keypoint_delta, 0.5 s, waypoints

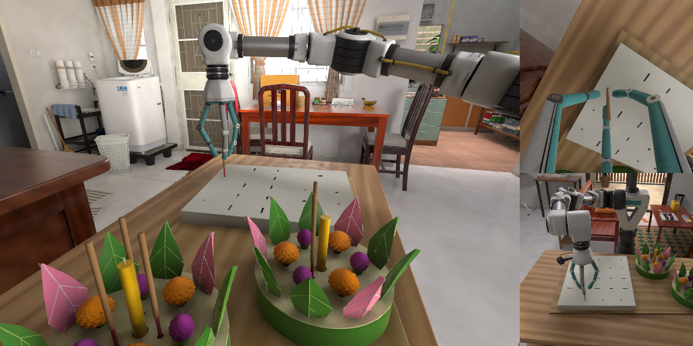R -109 213 730, 1 100 0, 98 -1 -19, 28, tips 0 -20 200, 18 10 200, -18 10 200. Camera 1105, 0 35 94, 100 0 0

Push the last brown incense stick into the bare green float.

R503528502503500501494501502i500500500m500500500
